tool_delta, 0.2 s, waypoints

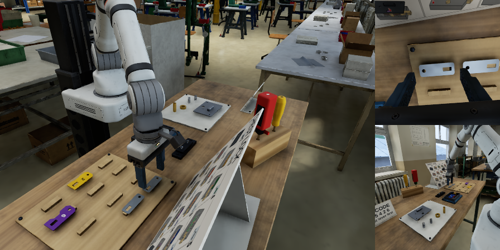R -84 444 478, 0 100 0, -49 0 -87, 69. Base. Camera 490, 1 52 86, 100 -2 0

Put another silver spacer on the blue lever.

R501499509500500500500
